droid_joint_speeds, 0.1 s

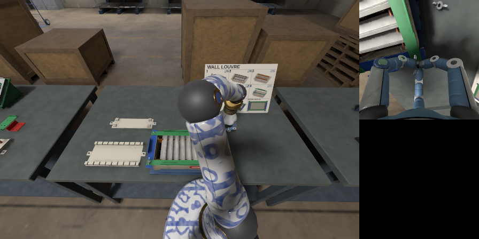R joints -40 36 -66 112 40 58 0, 466 -80 948, 1 0 -100, 71 -70 0, 10, tips 0 -15 132, 11 6 132, -10 6 132. Torso joints 522. Base. Head 0 49. Camera 18 151 1544, 66 0 -75, 0 -100 0

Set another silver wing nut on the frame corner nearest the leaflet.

[-0.04, -0.02, 0.00, 0.07, 0.01, -0.06, -0.01, 1.00, 0.000, 0.000, 0.000, 0.000, 0.000, 0.000, 0.000, 0.000, 0.000, 0.000, 0.000, 0.000, 0.00, 0.00, 0.00]
